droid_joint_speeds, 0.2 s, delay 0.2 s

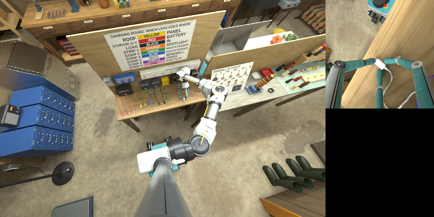R joints 86 48 -104 82 103 -95 31, 498 -370 19, -46 -1 -89, 89 2 -46, 25, tips 0 -19 200, 17 10 200, -16 9 200. Torso joints 429. Base. Camera 40 -23 1049, 36 -9 -93, -24 -97 0

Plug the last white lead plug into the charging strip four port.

[0.00, 0.00, 0.00, 0.00, 0.00, 0.00, 0.00, 1.00, 0.000, 0.076, -0.026, -0.090, -0.051, -0.036, 0.090, -0.052, -0.036, 0.000, 0.000, 0.000, 0.00]
